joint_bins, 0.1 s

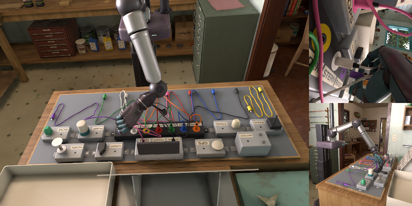R joints -1 72 16 76 75 -67 -105, 665 -79 977, -13 -81 -57, 98 -19 4, 3, tips 18 33 107, 19 56 109, 7 45 63, -10 43 56, -22 42 51. Torso joints 863. Base. Camera 1314 123 1708, -73 -4 -68, 0 100 -6

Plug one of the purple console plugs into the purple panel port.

128 129 128 127 128 128 128 0 128 128 128 128 128 128 128 128 128 128 128 128 128 128 128 128 128 128 128
